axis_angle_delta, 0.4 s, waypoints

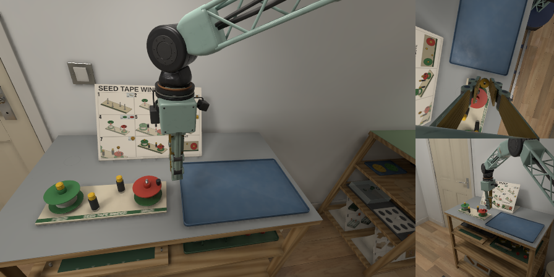R 884 -456 144, -2 1 -100, -10 100 1, 28. Base. Camera 908 -19 560, -20 -80 -56, -98 17 10

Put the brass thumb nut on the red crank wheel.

position: 7.9 -1.0 -0.5; rotation: -0.01 -0.10 1.00 13.8; gripper: 1.6
base: 0.0 0.0 0.0
